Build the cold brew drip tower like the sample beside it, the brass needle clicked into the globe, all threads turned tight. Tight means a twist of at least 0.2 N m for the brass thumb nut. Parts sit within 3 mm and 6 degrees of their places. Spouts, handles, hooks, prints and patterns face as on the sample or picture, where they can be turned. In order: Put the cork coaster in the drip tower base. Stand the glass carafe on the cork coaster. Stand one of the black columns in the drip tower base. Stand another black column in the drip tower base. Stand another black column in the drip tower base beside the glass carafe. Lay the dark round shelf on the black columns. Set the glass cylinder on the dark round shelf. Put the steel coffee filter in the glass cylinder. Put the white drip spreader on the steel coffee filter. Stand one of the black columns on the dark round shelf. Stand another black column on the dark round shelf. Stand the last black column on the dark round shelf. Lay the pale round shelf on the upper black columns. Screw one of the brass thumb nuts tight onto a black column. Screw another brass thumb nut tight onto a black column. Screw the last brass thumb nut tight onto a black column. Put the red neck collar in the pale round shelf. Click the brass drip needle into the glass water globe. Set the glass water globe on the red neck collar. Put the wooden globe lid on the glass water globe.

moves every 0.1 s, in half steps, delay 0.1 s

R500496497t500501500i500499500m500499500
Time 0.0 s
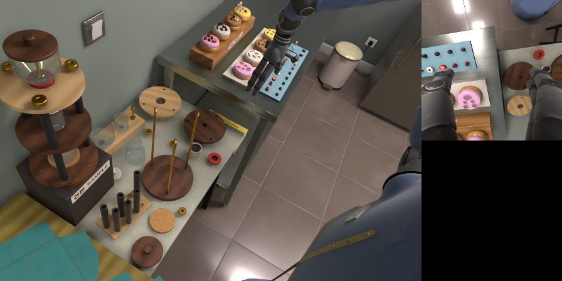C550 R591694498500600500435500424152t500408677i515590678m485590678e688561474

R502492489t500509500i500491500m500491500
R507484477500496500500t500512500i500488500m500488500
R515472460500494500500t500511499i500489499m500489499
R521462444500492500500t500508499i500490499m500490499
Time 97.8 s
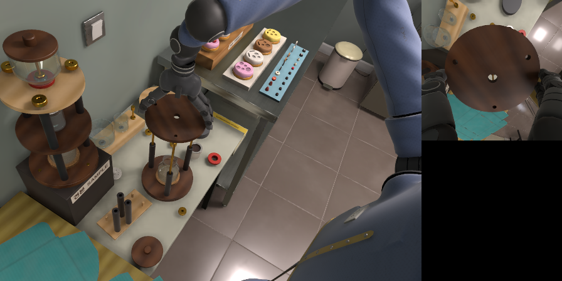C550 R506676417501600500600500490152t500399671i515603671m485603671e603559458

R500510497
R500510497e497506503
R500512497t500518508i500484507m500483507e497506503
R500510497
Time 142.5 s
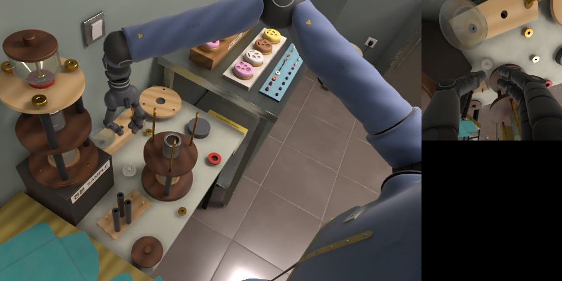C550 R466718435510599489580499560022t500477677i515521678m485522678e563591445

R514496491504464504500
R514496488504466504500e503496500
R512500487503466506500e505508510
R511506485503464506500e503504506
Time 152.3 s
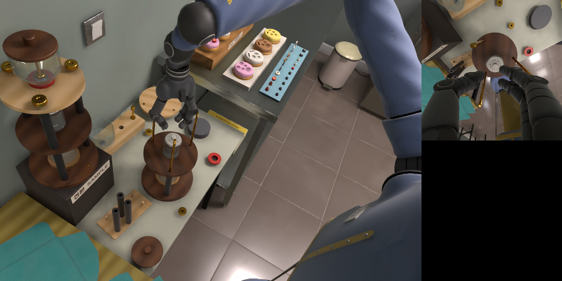C550 R503680416503600494590500543028t500474677i515525678m485525678e600565461

R455484481504538498500
R459492474504536498500
R461500465503536500500e460498469
R465514455503538500500e460492461
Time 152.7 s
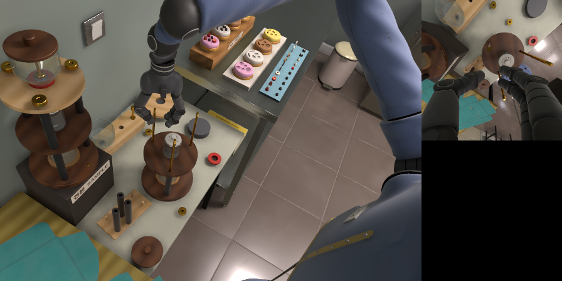C550 R493676413502600495599499516028t500474677i515525678m485525678e592566456

R466524445503536500500e453510468
R468540436503536500500e447534479
R471554428501536499500e441548482
R473560422501536499500e438554479
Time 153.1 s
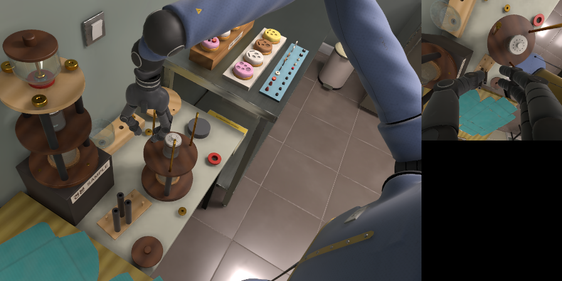C550 R484683400502600497599498483028t500474677i515525678m485525678e578570447

R473562419501536499500e438554476
R475558421501536501500
R475552423501536501500
R475546429501536499500
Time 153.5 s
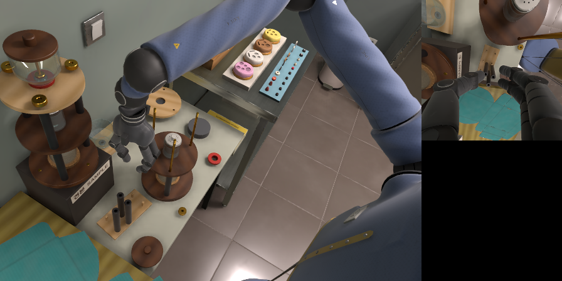C550 R479695385502600497592497460028t500474677i515525678m485525678e568578442

R474540436500536497500
R473534440501536499500
R472530445501536499500
R475538453500530500500
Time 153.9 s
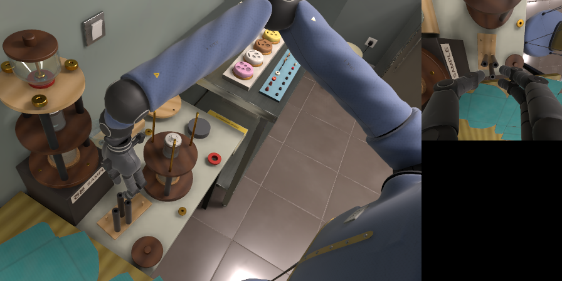C550 R473705371502600497577496436028t500474677i515525678m485525678e556588434

R481546464500524500500e469542478
R491546481500514500500e480534487
R498534493500506500500
R503518497
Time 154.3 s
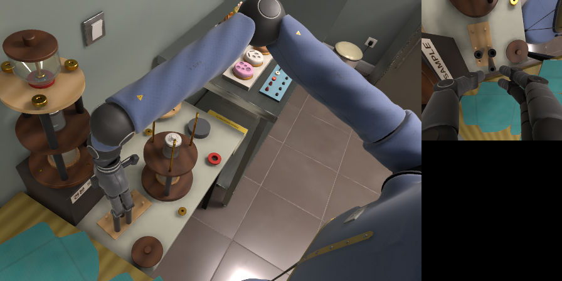C550 R468715363503600497563496423028t500474677i515525678m485525678e549597429

R501504499
hold
hold
R503510497
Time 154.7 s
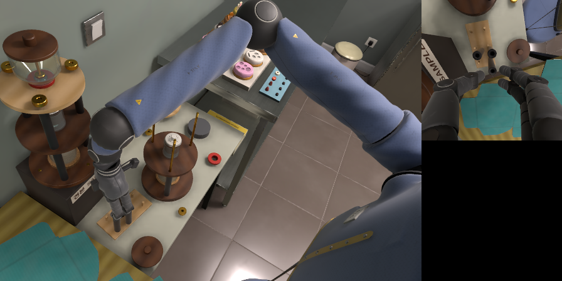C550 R468717363503600497563495422028t500474677i515525678m485525678e549599429

R503524497500498503500
R501532499
R501534499
R501532499
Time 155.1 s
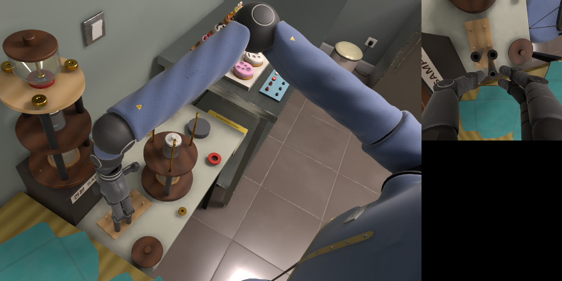C550 R468724363502600497563496423028t500474677i515525678m485525678e548603430

R501522499
R500510497
hold
hold
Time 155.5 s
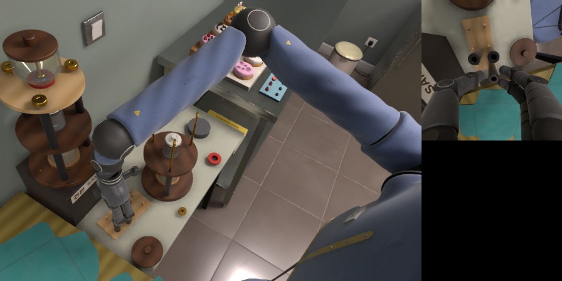C550 R468728363502600497563496423028t500474677i515525678m485525678e547605430

hold
Rt500505500i500495500m500495500
hold
Rt500505500i500495500m500495500
Rt500505500i500495500m500495500
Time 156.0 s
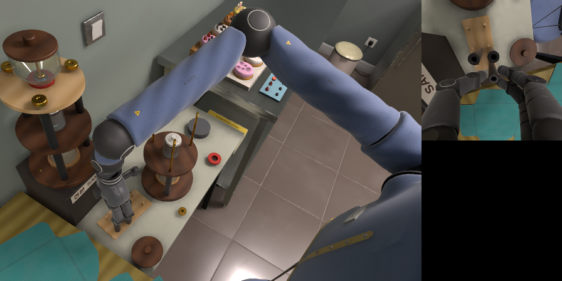C550 R468728363502600497563496423020t500478677i515521678m485521678e547605430

Rt500505500i500495500m500495500
Rt500505500i500495500m500495500
Rt500505500i500495500m500495500
Rt500501500i500499500m500499500
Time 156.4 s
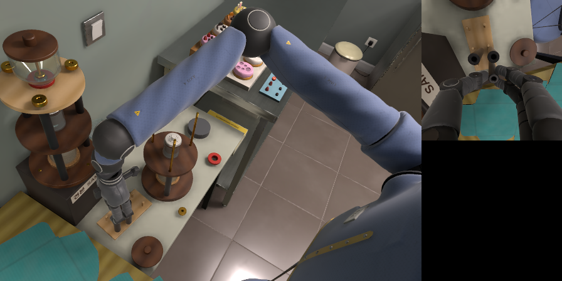C550 R468728363502600497563496423011t500483677i515516679m485516678e547605430

Rt500504498i500497498m500498498
Rt500506497i500495498m500495498
Rt500508496i500494497m500494497
Rt500507497m500495498
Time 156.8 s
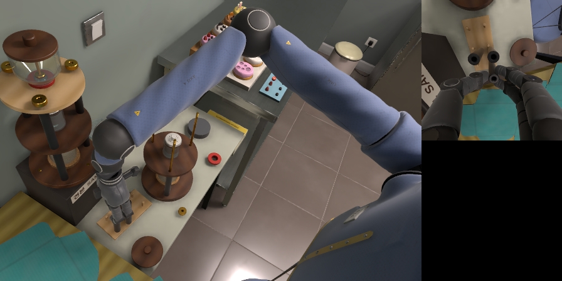C550 R468728363502600497563496423009t500484676i515516678m485515678e547605430

Ri500493497m500494498
Ri500493498
hold
hold
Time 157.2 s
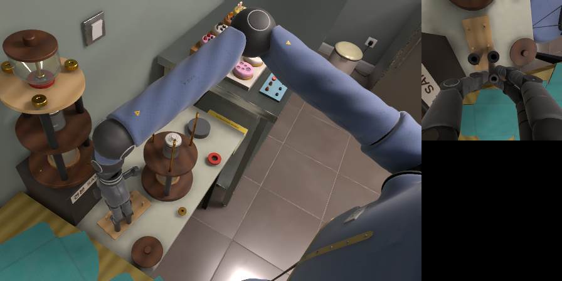C550 R468728363502600497563496423008t500484676i515515678m485515678e547605430

R501480499
R501462499
R503450497
R503442497
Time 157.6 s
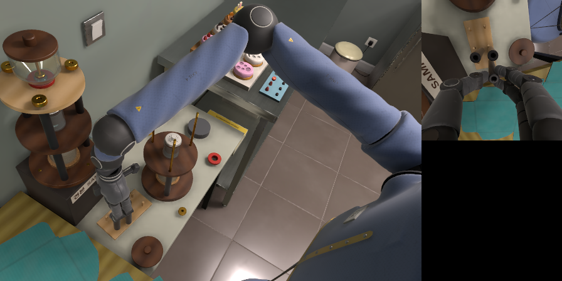C550 R468723363502600496563496423008t500484676i515515678m485514678e548603430

R503430497e511456494
R505420494e516430482
R511410491e521414476
R515404489e523424483
